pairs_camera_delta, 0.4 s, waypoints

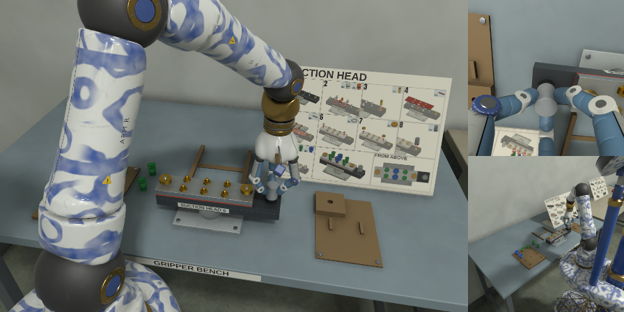R 85 66 808, -1 80 59, -84 -33 43, 21, tips 0 -18 146, 16 9 146, -16 10 146. Base. Camera 1494, 1 -81 -59

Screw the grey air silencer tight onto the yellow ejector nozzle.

position x=+0 y=-1 z=+0 rotation rx=-0.7 ry=+40.9 rz=+30.5 grip=-14 thumb thumb_x=+0 thumb_y=+15 thumb_z=-7 index index_x=-18 index_y=-10 index_z=-11 middle middle_x=+17 middle_y=-12 middle_z=-10 | base forward=+0 left=+0 turn_left=+0.0
